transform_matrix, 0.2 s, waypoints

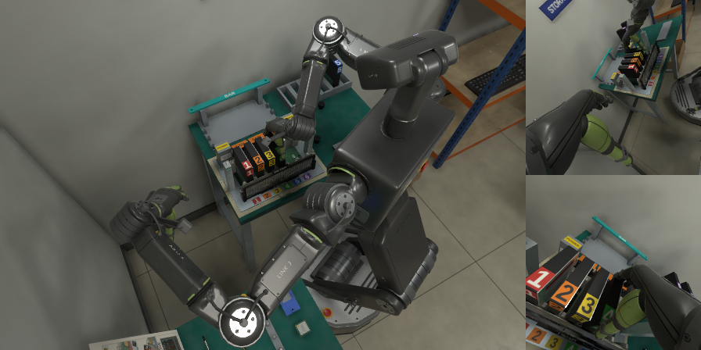R 365 22 128, 5 3 -100, 93 -37 3, 96, tips 14 -10 124, 21 106 124, 4 103 125, -12 99 122, -28 99 105. L 344 447 271, -1 -1 -100, -49 87 -1, 96, tips 15 12 123, 21 -106 124, 4 -106 125, -13 -107 122, -28 -104 102. Base. Camera -106 602 1136, 36 -39 -85, -76 -65 -2
right matrix: 0.371 0.927 0.046 0.365 0.927 -0.373 0.032 0.022 0.047 0.031 -0.998 0.128; gripper: 0.096; thumb: 0.014 -0.010 0.124; index: 0.021 0.106 0.124; middle: 0.004 0.103 0.125; ring: -0.012 0.099 0.122; little: -0.028 0.099 0.105
left matrix: -0.871 -0.492 -0.010 0.344 -0.492 0.871 -0.013 0.447 0.015 -0.007 -1.000 0.271; gripper: 0.096; thumb: 0.015 0.012 0.123; index: 0.021 -0.106 0.124; middle: 0.004 -0.106 0.125; ring: -0.013 -0.107 0.122; little: -0.028 -0.104 0.102
base: 0.000 0.000 0.000

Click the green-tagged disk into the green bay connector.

right matrix: 0.369 0.929 0.034 0.363 0.929 -0.370 0.026 0.020 0.037 0.022 -0.999 0.111; gripper: 0.083; thumb: 0.017 0.038 0.125; index: 0.020 0.082 0.129; middle: 0.004 0.088 0.126; ring: -0.012 0.100 0.122
left matrix: -0.871 -0.492 -0.011 0.345 -0.492 0.871 -0.013 0.447 0.016 -0.006 -1.000 0.271
